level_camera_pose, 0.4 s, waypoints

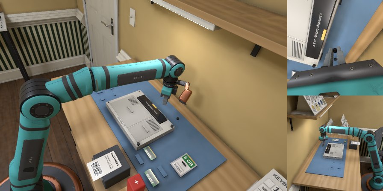R 174 655 685, 0 100 0, 36 0 93, 13. Base. Camera 743, 6 67 74, 100 -8 0
R543664421500600500536500593013 B500500500

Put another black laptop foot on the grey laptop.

R518664443500600500542500591009
